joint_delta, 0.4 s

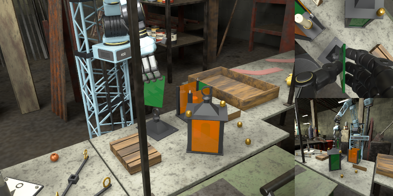R joints 36 18 6 123 21 30 14, 572 -243 1069, 25 9 -96, 46 -89 4, 0, tips 0 -13 175, 30 9 177, 0 9 178, -30 9 177. Torso joints 567. Base. Camera 1318 -1059 1486, -63 65 -42, 74 67 -6

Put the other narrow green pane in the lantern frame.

R355440437542435453785500t500518491i500491496m500491496r500491496 B500500500
